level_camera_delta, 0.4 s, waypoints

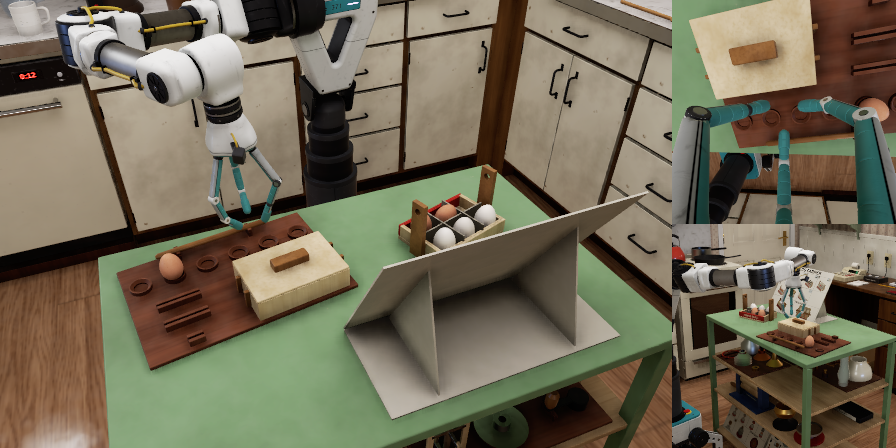R -178 615 845, 8 100 -1, -98 8 19, 41, tips 0 -27 199, 23 14 199, -23 14 199. Base. Camera 737, -2 60 80, 100 3 0

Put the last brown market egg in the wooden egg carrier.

R341533465500495500499t500500500i500500500m501500500
